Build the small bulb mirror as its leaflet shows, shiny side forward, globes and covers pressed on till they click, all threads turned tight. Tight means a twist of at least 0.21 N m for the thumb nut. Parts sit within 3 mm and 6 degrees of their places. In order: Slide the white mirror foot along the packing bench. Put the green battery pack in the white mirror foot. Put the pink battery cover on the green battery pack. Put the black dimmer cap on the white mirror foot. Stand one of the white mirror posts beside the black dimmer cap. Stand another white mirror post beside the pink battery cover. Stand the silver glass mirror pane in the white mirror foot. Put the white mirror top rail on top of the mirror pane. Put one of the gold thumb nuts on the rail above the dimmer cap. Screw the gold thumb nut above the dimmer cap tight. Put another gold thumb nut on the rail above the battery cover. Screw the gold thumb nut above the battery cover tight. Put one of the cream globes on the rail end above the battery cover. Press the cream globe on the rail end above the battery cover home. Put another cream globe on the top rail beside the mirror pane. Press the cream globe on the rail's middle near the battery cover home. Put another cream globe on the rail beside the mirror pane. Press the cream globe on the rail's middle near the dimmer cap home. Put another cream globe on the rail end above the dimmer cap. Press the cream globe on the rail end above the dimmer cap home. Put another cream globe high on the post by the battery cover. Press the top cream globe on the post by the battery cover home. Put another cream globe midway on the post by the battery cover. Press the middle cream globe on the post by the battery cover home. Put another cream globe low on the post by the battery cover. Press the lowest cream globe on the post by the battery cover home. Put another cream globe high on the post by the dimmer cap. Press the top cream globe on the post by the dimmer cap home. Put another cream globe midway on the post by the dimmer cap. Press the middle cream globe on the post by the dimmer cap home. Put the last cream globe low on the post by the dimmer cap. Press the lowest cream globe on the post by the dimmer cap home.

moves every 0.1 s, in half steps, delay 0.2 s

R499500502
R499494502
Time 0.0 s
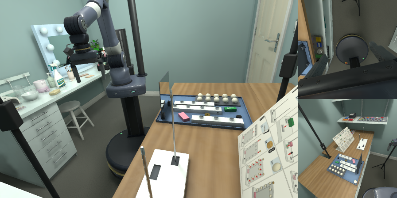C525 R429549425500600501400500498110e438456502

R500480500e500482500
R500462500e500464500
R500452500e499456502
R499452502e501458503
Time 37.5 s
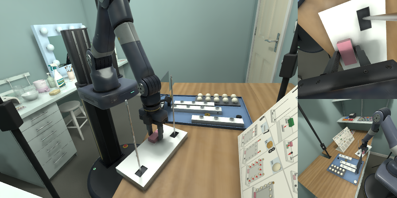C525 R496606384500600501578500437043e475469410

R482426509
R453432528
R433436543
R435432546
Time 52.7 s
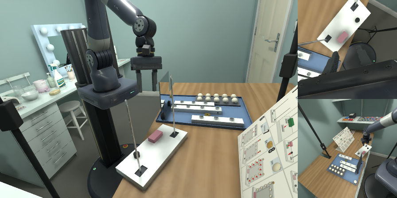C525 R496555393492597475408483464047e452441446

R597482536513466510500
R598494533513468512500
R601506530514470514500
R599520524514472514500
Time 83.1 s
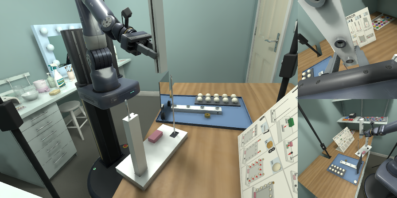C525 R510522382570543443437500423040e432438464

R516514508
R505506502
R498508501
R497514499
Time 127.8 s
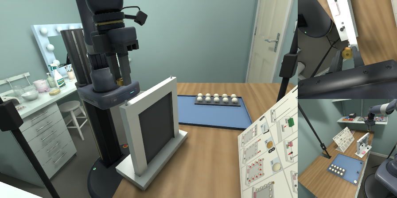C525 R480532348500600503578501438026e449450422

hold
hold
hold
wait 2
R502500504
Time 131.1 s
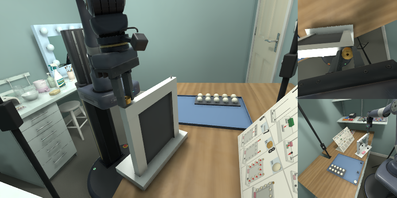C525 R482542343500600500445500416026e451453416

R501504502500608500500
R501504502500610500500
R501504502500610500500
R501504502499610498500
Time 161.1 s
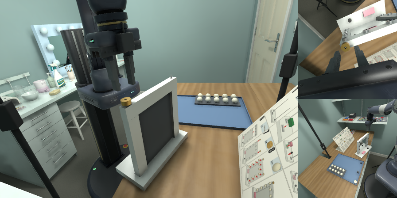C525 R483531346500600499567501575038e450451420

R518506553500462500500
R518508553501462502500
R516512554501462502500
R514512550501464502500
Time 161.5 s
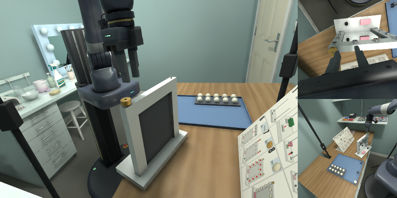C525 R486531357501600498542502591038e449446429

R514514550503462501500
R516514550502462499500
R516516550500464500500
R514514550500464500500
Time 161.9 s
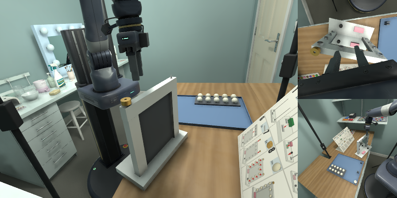C525 R490535368500600499514501599038e449444436

R513514549503462501500
R513516547503462501500
R515518546500464500500
R515518548500462500500
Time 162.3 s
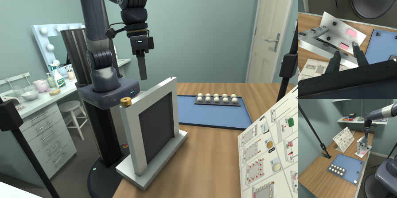C525 R493538379500600499486501599038e448442441

R515516546500462500500
R512516545502462499500
R512516545503464501500
R514518544501462502500
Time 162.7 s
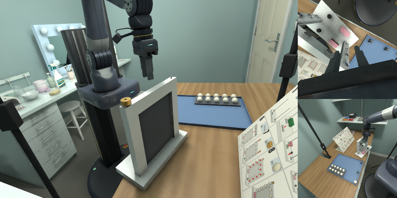C525 R496542389500600499458501591038e448441445

R514518544500462500500
R512516545502462499500
R513516542502464499500
R513518542503464501500
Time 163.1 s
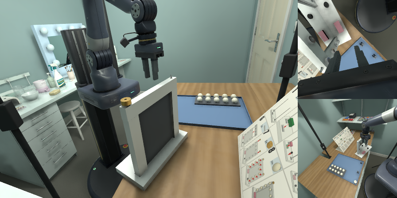C525 R499546399499600500434500575038e448440448

R513518542501464502500
R513518542500462500500
R513518542502462499500
R510518541502462499500
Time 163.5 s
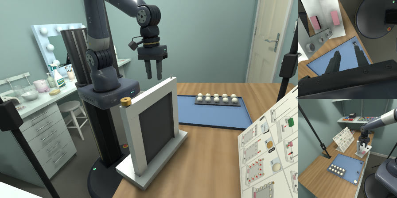C525 R503550409498600500415499553038e450440450

R510518541502462499500
R512518540502462499500
R512518540501464502500
R512518540501464502500
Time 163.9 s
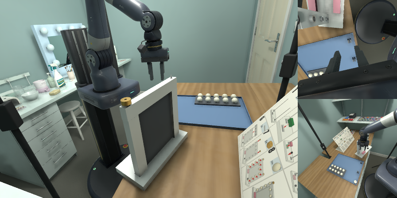C525 R505554418499600501403499526038e451440452

R512518540502462499500
R511518539502462499500
R510520539502462499500
R510520539503464501500
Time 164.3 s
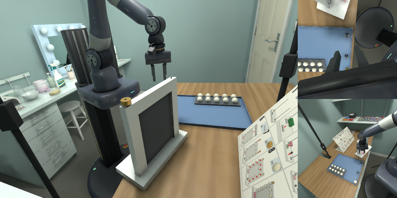C525 R508559427498600501400498497038e454441453

R511518539501462502500
R512518540500462500500
R511518539502464499500
R511520539502464499500
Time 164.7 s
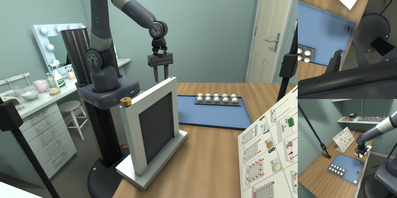C525 R511563436497600500405497469038e458442454

R511520539502462499500
R511520539502462499500
R511520539502462499500
R511520539500464500500
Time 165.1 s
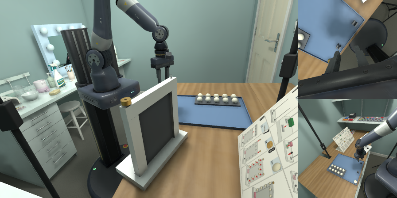C525 R514568445497600500418497443038e462443456

R510520539500462500500
R511520539502462499500
R511522537502462499500
R511522539502462499500
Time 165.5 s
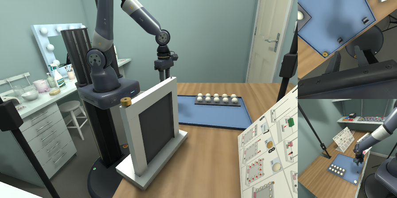C525 R516572453496600500438498422038e468445459

R512522540502462499500
R511522539502464499500
R511522539502464499500
R511524539501462497500
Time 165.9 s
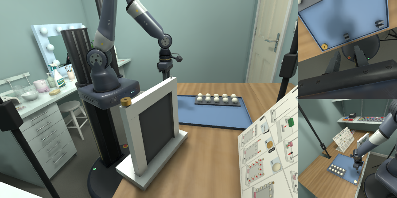C525 R519578462496600500463498407038e474448462

R511526539501462497500
R511522537502466499500
R507512523502478499500
hold
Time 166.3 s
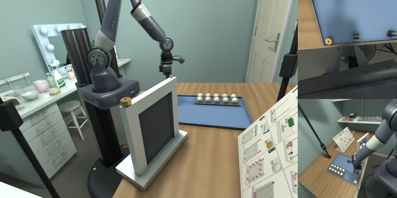C525 R522583471497600499490499400038e480451467

hold
hold
hold
hold
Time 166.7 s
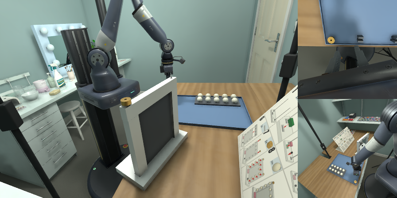C525 R523584473498600500497500400038e481452468

R497500497
hold
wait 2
R504510516499484498500
R509522533499468498500
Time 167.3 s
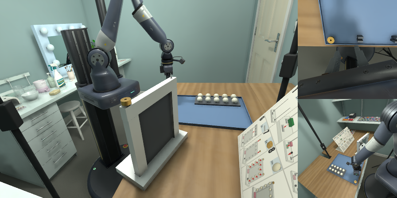C525 R523584473498600500497500400038e481452468

R512528540500462500500
R511530539501462497500
R511534539501462497500
R510534535501464497500
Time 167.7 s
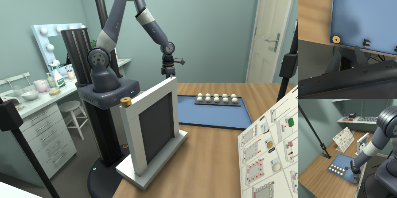C525 R525589480499600499520500402038e485455472

R510538530500464500500
R508538525500468500500
R503526514500480500500
R500510504502492499500
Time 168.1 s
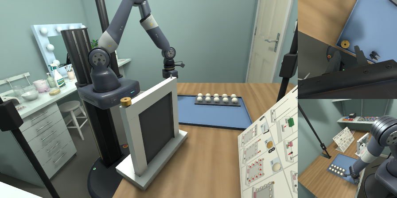C525 R527598487499600499546500411038e492461478

hold
hold
hold
R498516496500502500500
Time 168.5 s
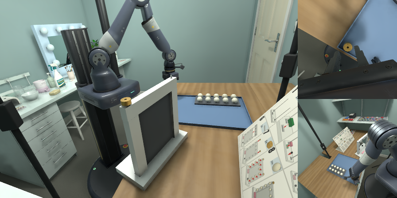C525 R528600488500600500552500414038e494464479

R497534497
R497540497
R499532498
R499518498
hold
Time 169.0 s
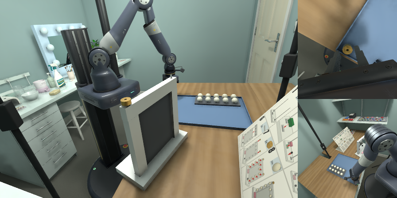C525 R528606488499600500551500414038e498468480

hold
R498500501500500500462
hold
hold
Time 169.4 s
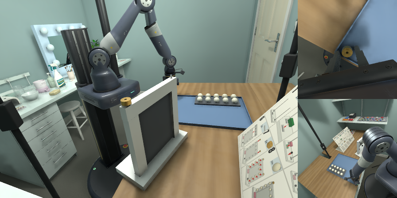C525 R528609488500600500551500414038e500470481

hold
hold
hold
R497468499
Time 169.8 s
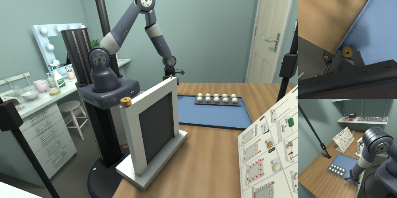C525 R528609488499600500551500414027e500470481

R498438496
R498422490500494500500
R495418478500484500500
R494416459500476500500
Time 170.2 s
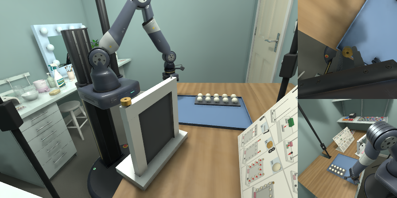C525 R528600488500600500551500414027e496465479

R490418439500470500500
R488426429498468501500
R490428424498466501500
R489430420498466501500
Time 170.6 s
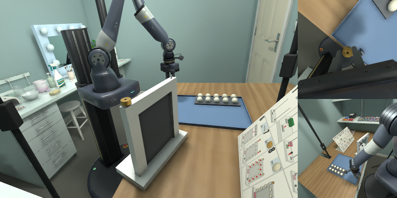C525 R526582478500600501567500426027e483453472

R488434418500468500500
R490434418500468500500
R489434416498466501500
R488438414498466501500
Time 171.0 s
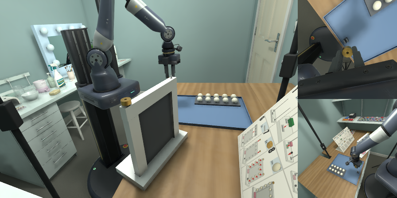C525 R525567460500600501583501445027e470446463

R488440414498468501500
R490440411498468501500
R488442412497466499500
R488444412500468500500
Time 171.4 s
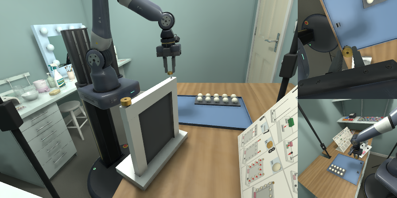C525 R523553441499600500595501468027e459442458

R489444409500468500500
R491448409498466501500
R488448408498466501500
R488450408498468501500
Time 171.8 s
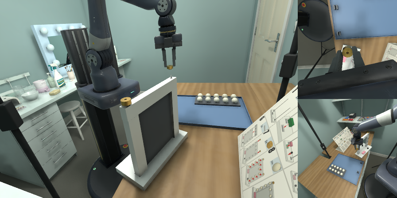C525 R521541422500600501600500492027e454441454

R487454406498468501500
R488462408500468500500
R489472409500470500500
R490494428498474501500
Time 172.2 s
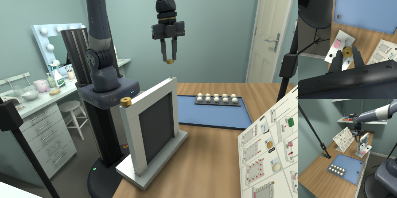C525 R518531401499600500598500517027e454441449

R493512451497480499500
R496512476499488498500
R496504491
hold
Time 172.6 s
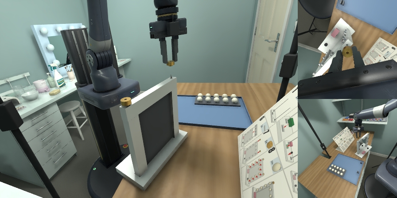C525 R517530387500600500594500535027e457444441

R498500501
hold
hold
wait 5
R499522503
